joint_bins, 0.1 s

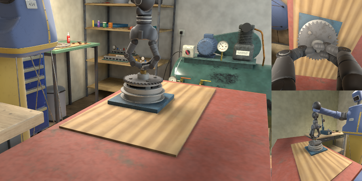R joints 109 37 -114 100 -75 12 153, 791 -230 150, 0 0 -100, 100 -3 0, 1, tips 0 -15 157, 15 -1 155, -15 18 161. Torso joints 716. Camera 1045 -1259 374, -25 92 -29, 96 27 3

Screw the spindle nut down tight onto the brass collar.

131 127 125 128 131 130 125 4 128 126 128 128 129 127 128 130 128 127
